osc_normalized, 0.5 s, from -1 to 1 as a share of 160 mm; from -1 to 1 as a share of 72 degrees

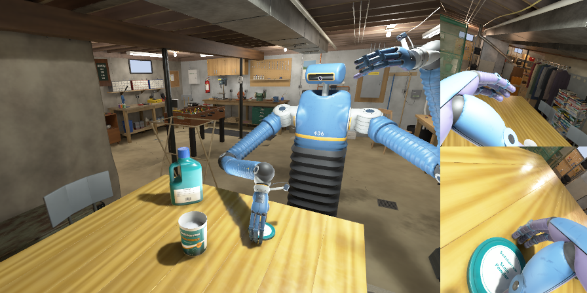R 804 -99 983, 2 0 -100, 98 18 2, 116, tips 15 -27 139, 23 111 142, 6 111 142, -11 112 137. L 674 159 1593, 13 -92 -38, -96 -2 -28, 116, tips 15 27 139, 23 -111 142, 6 -111 142, -11 -112 137. Camera 1552 154 1589, -82 -48 -30, -50 87 -3

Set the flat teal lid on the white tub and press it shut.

[0.000, -0.004, 0.017, 0.000, 0.000, 0.000, -0.58, 0.001, 0.064, 0.012, -0.001, -0.076, 0.000, 0.000, -0.077, -0.002, 0.001, -0.076, 0.000, 0.000, -0.002, 0.000, 0.000, 0.000, 0.000, -1.00, 0.000, 0.000, 0.000, 0.000, 0.000, 0.000, 0.000, 0.000, 0.000, 0.000, 0.000, 0.000]
